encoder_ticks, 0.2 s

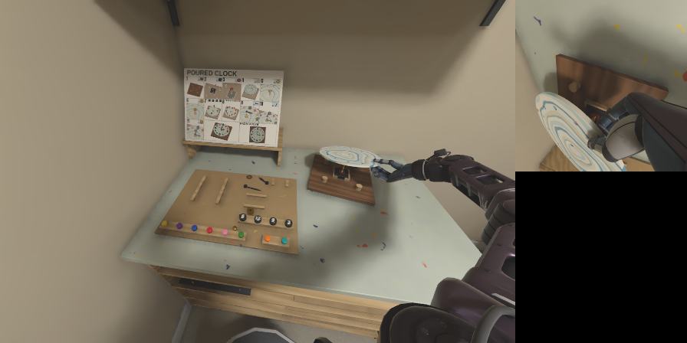R joints 68 84 -86 46 157 -59 94, 476 -597 136, 92 38 2, 2 0 -100, 0, tips 14 32 104, 17 45 105, 4 43 105, -10 40 100, -22 44 91. Torso joints 605. Base. Head -18 41. Camera 131 -30 534, 72 -23 -66, -30 -95 0
2821,2999,1068,2566,3838,1379,3115,0,14,32,104,17,45,105,4,43,105,-10,40,100,-22,44,91,605,0,0,2048,1848,2516

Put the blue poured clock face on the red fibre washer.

2794,2998,1072,2563,3872,1392,3041,0,15,62,87,16,29,98,4,35,100,-10,40,100,-22,44,91,605,0,0,2048,1850,2516
